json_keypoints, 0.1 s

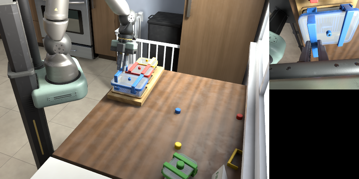R 292 -118 135, -23 -24 -94, 72 -70 0, 15. Base. Camera -36 -1087 686, 31 78 -55, 93 -37 1
{"arm": {"points": [320.0, -88.9, 248.4, 279.4, -105.7, 135.3, 304.3, -130.0, 135.4]}, "base": [0.0, 0.0, 0.000]}

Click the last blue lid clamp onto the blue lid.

{"arm": {"points": [320.9, -89.2, 240.4, 285.6, -111.2, 127.3, 299.9, -125.2, 127.4]}, "base": [-0.2, -0.1, 0.000]}
